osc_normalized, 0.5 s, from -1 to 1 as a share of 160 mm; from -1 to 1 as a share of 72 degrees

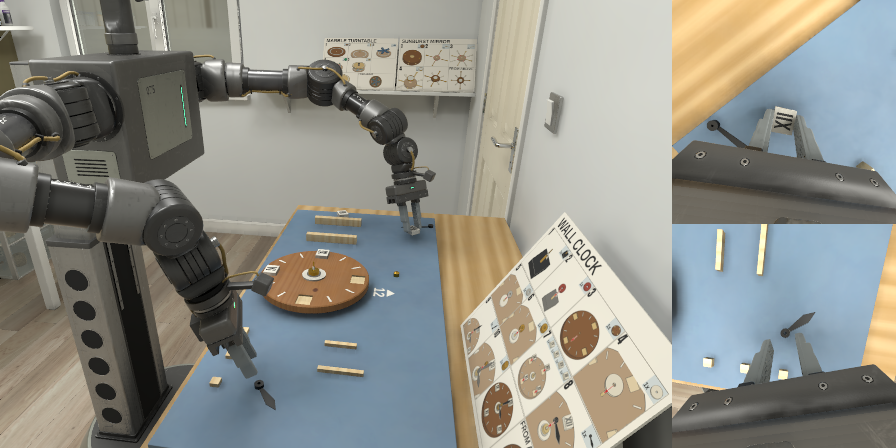R 438 -433 67, 32 11 -94, 32 -95 0, 32. L 712 187 51, 22 -26 -94, -78 -63 0, 29. Camera 655 -991 566, -12 91 -40, 99 13 0

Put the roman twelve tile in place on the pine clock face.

[0.000, 0.000, 0.000, 0.000, 0.000, 0.000, 0.42, -0.252, -0.607, 0.063, -0.002, 0.001, -0.189, 1.00]
